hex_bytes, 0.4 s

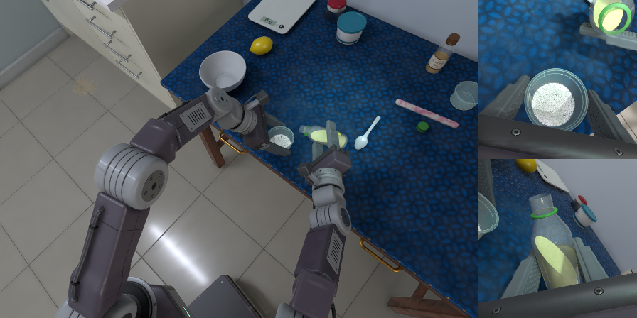R 142 696 381, 10 27 96, 54 -82 17, 42. L 33 740 391, 61 79 6, 11 -1 -99, 76. Camera 774, -11 91 41, 99 12 0

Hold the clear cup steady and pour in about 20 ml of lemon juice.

8A36E78F084C76A4F5A3F80080080080080080050D
